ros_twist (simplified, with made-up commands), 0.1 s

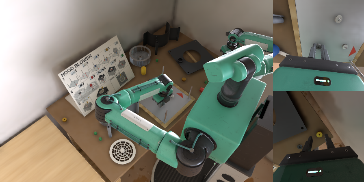R 179 -639 51, 0 -1 -100, -64 -77 1, 44. L 364 -106 35, -1 0 -100, -31 -95 0, 18. Base. Camera 52 632 1277, 32 -48 -81, -83 -55 0

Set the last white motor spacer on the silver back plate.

right_twist: {linear: {x: 0.000, y: 0.000, z: 0.000}, angular: {x: 0.00, y: 0.00, z: 0.00}}
right_gripper: {position: 0.044}
left_twist: {linear: {x: -0.005, y: -0.005, z: -0.040}, angular: {x: 0.00, y: 0.00, z: 0.00}}
left_gripper: {position: 0.000}
cmd_vel: {linear: {x: 0.000, y: 0.000}, angular: {z: 0.00}}
